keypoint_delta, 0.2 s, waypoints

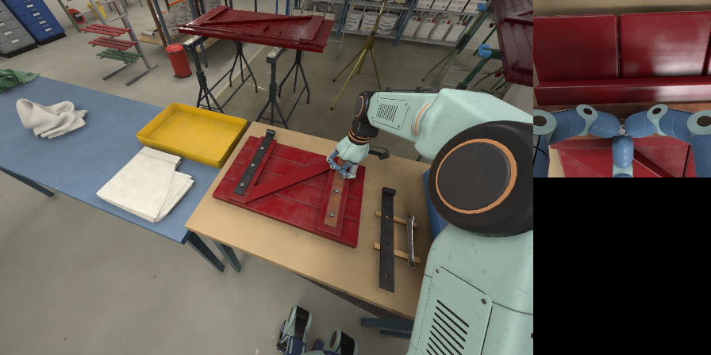R 264 532 411, -1 100 -1, -80 -1 -60, 8, tips 0 -12 132, 10 6 132, -10 7 132. Base. Camera 582, 0 81 58, 100 0 0

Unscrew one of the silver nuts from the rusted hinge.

R501499500488501500512501500t500505497i490494492m509493493 B500500500
